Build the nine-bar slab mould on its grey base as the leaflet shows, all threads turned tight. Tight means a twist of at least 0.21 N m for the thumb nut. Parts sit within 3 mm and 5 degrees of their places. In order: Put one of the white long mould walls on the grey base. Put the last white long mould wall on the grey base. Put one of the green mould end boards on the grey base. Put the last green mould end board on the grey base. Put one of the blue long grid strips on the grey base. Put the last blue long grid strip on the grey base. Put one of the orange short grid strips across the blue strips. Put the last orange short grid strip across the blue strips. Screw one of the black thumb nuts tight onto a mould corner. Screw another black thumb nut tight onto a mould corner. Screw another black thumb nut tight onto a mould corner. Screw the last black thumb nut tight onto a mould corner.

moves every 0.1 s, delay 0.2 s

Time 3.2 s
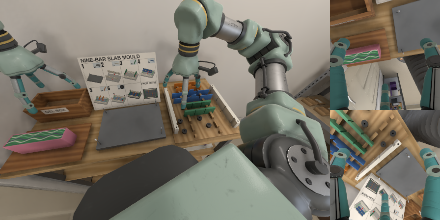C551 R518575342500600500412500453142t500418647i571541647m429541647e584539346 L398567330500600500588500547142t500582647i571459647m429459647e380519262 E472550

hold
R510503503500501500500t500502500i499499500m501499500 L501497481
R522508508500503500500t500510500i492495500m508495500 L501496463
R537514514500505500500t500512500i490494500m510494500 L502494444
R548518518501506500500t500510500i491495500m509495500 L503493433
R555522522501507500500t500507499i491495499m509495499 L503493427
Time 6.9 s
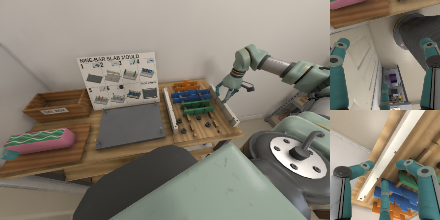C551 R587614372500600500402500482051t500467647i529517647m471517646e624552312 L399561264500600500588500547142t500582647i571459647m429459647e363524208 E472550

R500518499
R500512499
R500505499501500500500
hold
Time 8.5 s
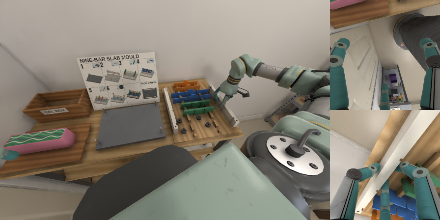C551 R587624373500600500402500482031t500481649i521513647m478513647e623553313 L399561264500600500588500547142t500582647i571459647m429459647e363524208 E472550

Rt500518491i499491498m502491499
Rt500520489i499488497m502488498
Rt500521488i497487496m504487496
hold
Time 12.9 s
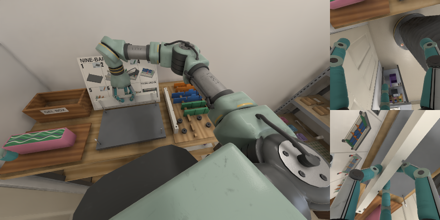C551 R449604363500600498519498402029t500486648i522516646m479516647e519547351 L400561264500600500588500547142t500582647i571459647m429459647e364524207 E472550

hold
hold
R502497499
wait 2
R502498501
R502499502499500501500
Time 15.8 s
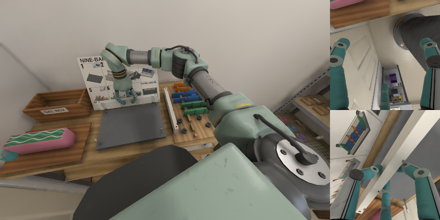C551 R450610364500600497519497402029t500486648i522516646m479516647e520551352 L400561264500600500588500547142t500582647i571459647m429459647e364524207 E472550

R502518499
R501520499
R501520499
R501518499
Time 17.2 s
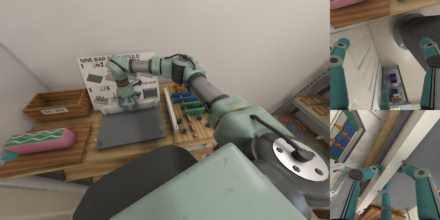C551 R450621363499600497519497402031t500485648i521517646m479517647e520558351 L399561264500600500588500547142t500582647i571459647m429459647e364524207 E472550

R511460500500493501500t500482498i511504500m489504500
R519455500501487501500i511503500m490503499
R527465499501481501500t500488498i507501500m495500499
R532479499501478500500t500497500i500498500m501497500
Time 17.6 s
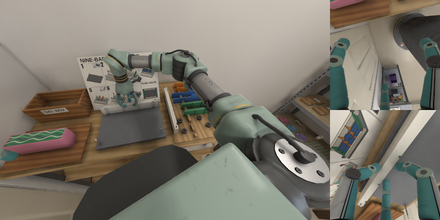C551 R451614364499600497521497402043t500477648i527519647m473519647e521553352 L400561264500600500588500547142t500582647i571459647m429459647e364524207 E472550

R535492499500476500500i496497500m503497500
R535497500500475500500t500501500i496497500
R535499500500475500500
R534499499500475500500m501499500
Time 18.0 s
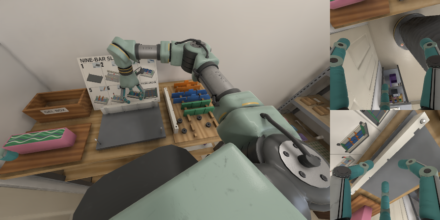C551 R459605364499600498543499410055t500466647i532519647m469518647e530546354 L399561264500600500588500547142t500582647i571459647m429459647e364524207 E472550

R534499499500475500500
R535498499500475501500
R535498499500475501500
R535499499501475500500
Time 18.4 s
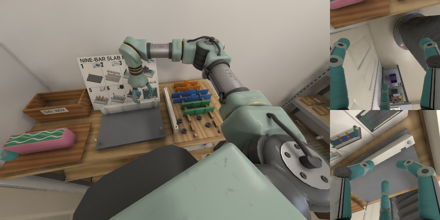C551 R470605364500600498566499425052t500466647i529517647m471517647e541545355 L399561264500600500588500547142t500582647i571459647m429459647e364524207 E472550

R535499500501475500500
R534499500501475500500
R535499500500475500500
R535499499500475500500
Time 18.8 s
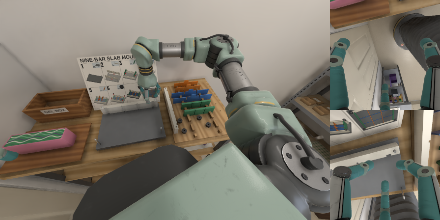C551 R481605364499600499585500447051t500466647i529517647m471517647e552543355 L399561264500600500588500547142t500582647i571459647m429459647e364524207 E472550

R535499499500475500500
R534499499501475500500
R534499499501475500500
R534500499501475500500
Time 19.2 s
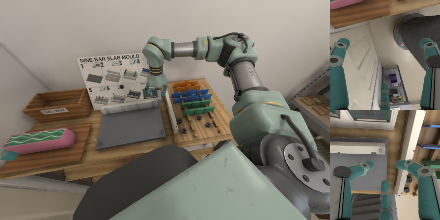C551 R491605364499600499595500470051t500466647i529517647m471517647e562542354 L399561264500600500588500547142t500582647i571459647m429459647e364524207 E472550

R534506500500476500500
R531514499500478500500
R524523499500483500500
R515526499500489500500
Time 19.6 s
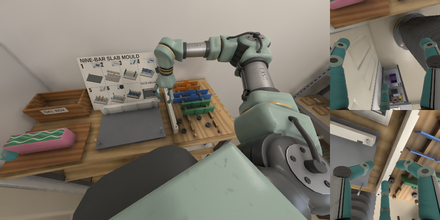C551 R503605364499600500600501501051t500466647i529517647m471517647e573541351 L399561264500600500588500547142t500582647i571459647m429459647e364524207 E472550

R507520499
hold
hold
hold
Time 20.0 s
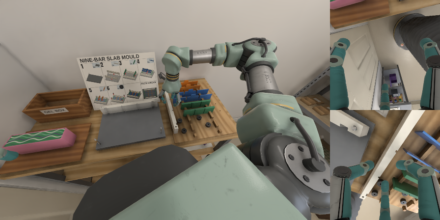C551 R509613364499600500599501517051t500466647i529517647m471517647e578544350 L399561264500600500588500547142t500582647i571459647m429459647e363524207 E472550

hold
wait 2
R500499500
hold
hold
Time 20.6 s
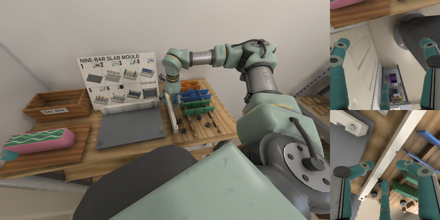C551 R509614364500600500599501517051t500466647i529517647m471517647e578545350 L399561264500600500588500547142t500582647i571459647m429459647e363524207 E472550

hold
R500507499
R501515499
R501522499
R501523499
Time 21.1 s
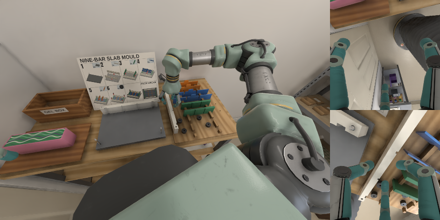C551 R509614364500600500599501517051t500466647i529517647m471517647e578545350 L399561264500600500588500547142t500582647i571459647m429459647e364524207 E472550

R501518499
R501512499
hold
R500502499
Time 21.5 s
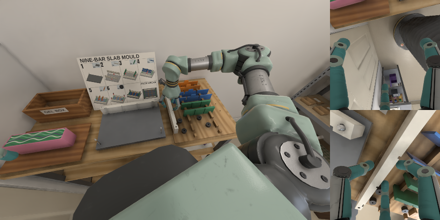C551 R509622364500600499599500517051t500466647i529517647m471517647e577549350 L399561264500600500588500547142t500582647i571459647m429459647e364524207 E472550

hold
hold
hold
Rt500510500i493496500m507496500
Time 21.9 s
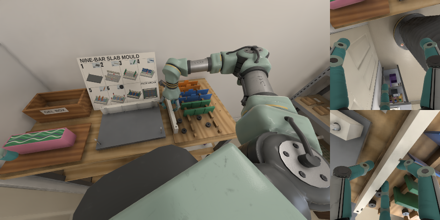C551 R509624364500600500599500517051t500466647i529517647m471517647e577550350 L399561264500600500588500547142t500582647i571459647m429459647e364524207 E472550

Rt500506502
Rt500506502i493496500m507496500
Rt500506502m503498500
Rt500509501
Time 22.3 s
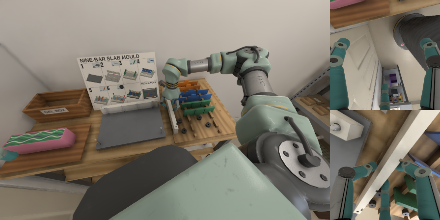C551 R509624364500600500599500517039t500473648i524514647m476514647e577550350 L399561264500600500588500547142t500582647i571459647m429459647e364524207 E472550

Rt500510499i498498499m502498499
Rt500512497i497498499m503498499
Rt500514496i497497499m503497499
Rt500515495i497496499m504496499
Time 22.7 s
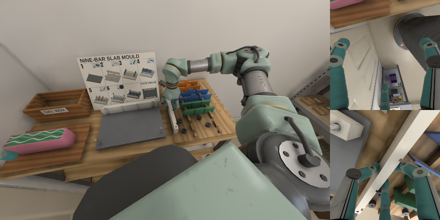C551 R509624364500600500599501517032t500480649i522513647m478513647e577550350 L399561264500600500588500547142t500582647i571459647m429459647e363524207 E472550

Rt500516494i497494499m504494499
Rt500518492i497492498m504491498
Rt500520490i497489497m503489497
Rt500521488i496487496m504487496
hold
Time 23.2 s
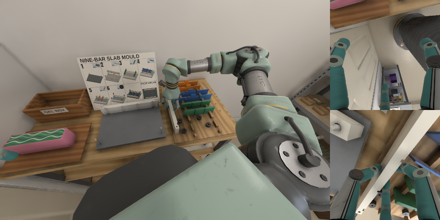C551 R509624364500600500599500517029t500485649i522515647m479515647e577550350 L399561264500600500588500547142t500582647i571459647m429459647e364524207 E472550

R501492499
R501479499i500497500m500496500
R500461498
R499444497501499500500t500519489i500495499m500495499
R494437493500495500500t500512494i499492499
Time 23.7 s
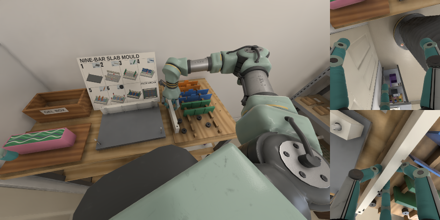C551 R509623364500600499599500517029t500485648i521515647m479515647e577549350 L399561264500600500588500547142t500582647i571459647m429459647e364524207 E472550

R488441486500488500500t500509496m502491498
R481455479500482500500t500507497i498492499m502492499
R476473475500478499500
R474487474501476499500
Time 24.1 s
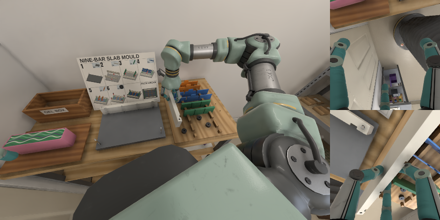C551 R507604362499600500598501522031t500488647i522520648m478519647e577540349 L399561264500600500588500547142t500582647i571459647m429459647e363524207 E472550

R473495473500475500500
R473497473500475500500
R474498473500475500500
R474498473500475500500
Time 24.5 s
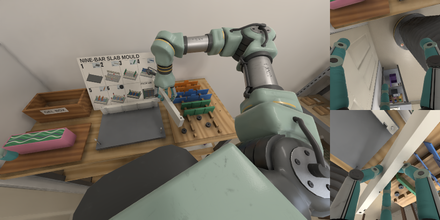C551 R499598354500600500589500546031t500487647i522519648m478518648e570535351 L399561264500600500588500547142t500582647i571459647m429459647e364524207 E472550

R474498472500475501500
R473498472500475501500
R474498472500475500500
R474498473501475500500
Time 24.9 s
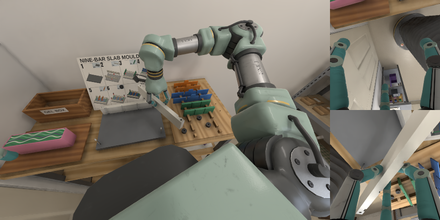C551 R490598346500600500572500569031t500487647i522519648m478518648e560533353 L399561264500600500588500547142t500582647i571459647m429459647e364524207 E472550

R474498473501475500500
R474498473501475500500
R474498473500475500500
R474498473500475500500
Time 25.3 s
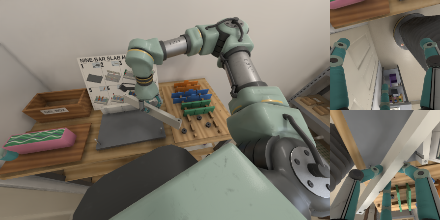C551 R481598337500600501550499587031t500487647i522518648m478518648e549532353 L399561264500600500588500547142t500582647i571459647m429459647e364524207 E472550

R474498473500475500500
R474498473500475500500
R474498473500475500500
R474500473500476500500
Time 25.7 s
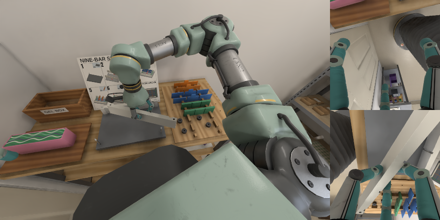C551 R472598328500600501523499597031t500487647i522518648m478518648e538530353 L399561264500600500588500547142t500582647i571459647m429459647e364524207 E472550

R475503473500476501500
R479509477500479501500
R485516483500484500500
R492517490501491500500
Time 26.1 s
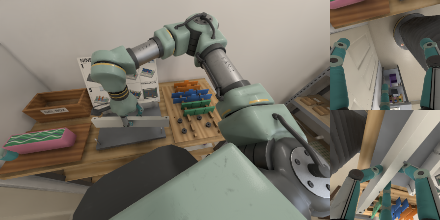C551 R465598321500600501499499600031t500487647i522518648m478518648e526529350 L399561264500600500588500547142t500582647i571459647m429459647e364524207 E472550

hold
R500504498
hold
hold
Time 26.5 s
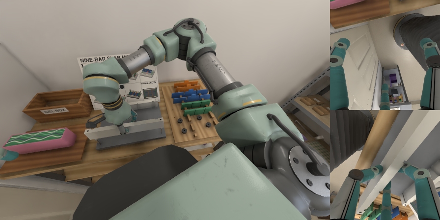C551 R459604316500600502481498598031t500487647i522518648m478518648e519532349 L400561264500600500588500547142t500582647i571459647m429459647e364524208 E472550

hold
R502499498503500501500
R503499496506499501500
R503499496507499501500
R502499496506500501500
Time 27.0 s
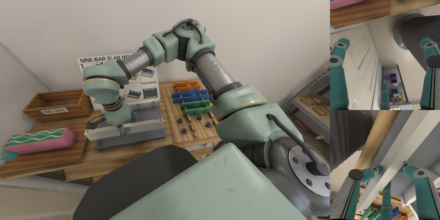C551 R459604316500600502481498598031t500487647i522518648m478518648e519532349 L399561264500600500588500547142t500582647i571459647m429459647e364524208 E472550

R502500498
R502501499
R502502499
R502504499
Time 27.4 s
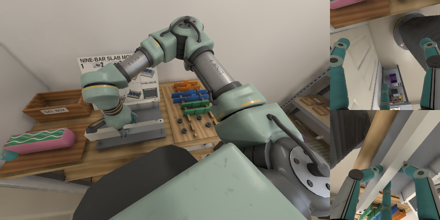C551 R459605315498600509481490598031t500487647i522518648m478518648e517530348 L399561264500600500588500547142t500582647i571459647m429459647e364524208 E472550

R502505499
R501505499
R501503499
hold
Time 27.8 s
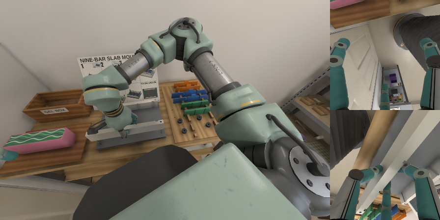C551 R459606315498599510481490598031t500487647i522518648m478518648e516531348 L399561264500600500588500547142t500582647i571459647m429459647e364524208 E472550

hold
hold
R501501500
R501503500
R501505500
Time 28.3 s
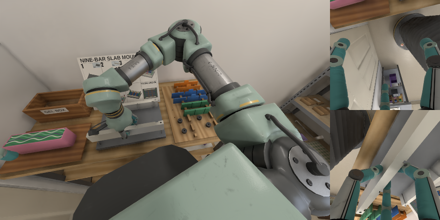C551 R459608315499600510481490598031t500487647i522518648m478518648e516532348 L399561264500600500588500547142t500582647i571459647m429459647e364524208 E472550

R501505499
R502504499
hold
hold
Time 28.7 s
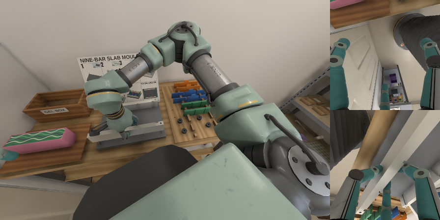C551 R459609315498600510481490598031t500487647i521518648m478518648e516533348 L399561264500600500588500547142t500582647i571459647m429459647e364524208 E472550

hold
R501500500
R501498500
R502498499
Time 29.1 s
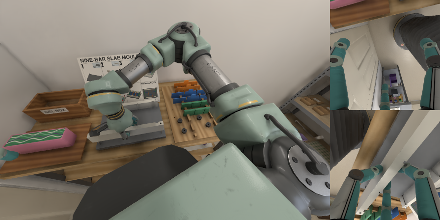C551 R459610315498599510481490598030t500487647i521518647m478518648e515533349 L399561264500600500588500547142t500582647i571459647m429459647e364524208 E472550

R502498498
hold
R501499500
R501499501
R501499502
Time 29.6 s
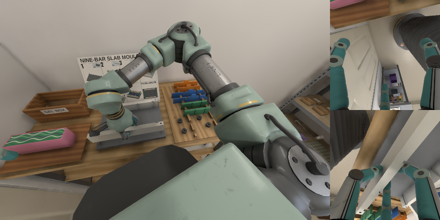C551 R459609315498599510481490598031t500487647i521518648m478518648e516533348 L399561264500600500588500547142t500582647i571459647m429459647e364524208 E472550

R500499501
hold
R500499499
R501499498
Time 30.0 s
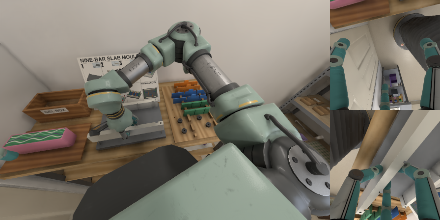C551 R459609315498599510481490598031t500487647i521518648m478518648e516533348 L399561264500600500588500547142t500582647i571459647m429459647e364524208 E472550

R501499497e499505501
hold
R502499497
R503499499
hold
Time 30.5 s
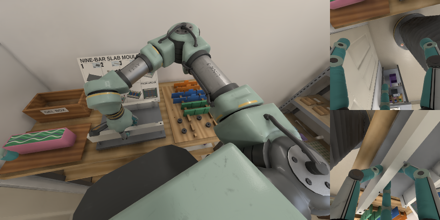C551 R459610315499599510481490598031t500487647i521518648m478518648e515534348 L399561264500600500588500547142t500582647i571459647m429459647e364524208 E472550

R503499501
R502499501
hold
R501500500
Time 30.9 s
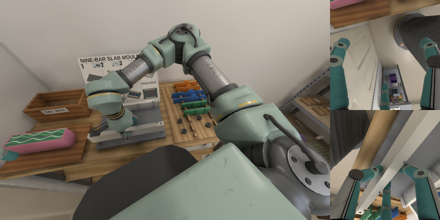C551 R460610315498599510481490598031t500487647i521518648m478518648e516534349 L399562264500600500588500547142t500582647i571459647m429459647e364524208 E472550

hold
R500500499
hold
hold
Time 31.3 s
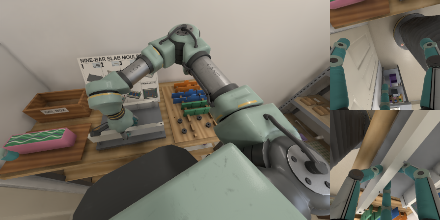C551 R460610315499600510481490598031t500487647i521518648m478518648e516535349 L399561264500600500588500547142t500582647i571459647m429459647e364524208 E472550

hold
R501505499
R501512499
R501518499
R501520499
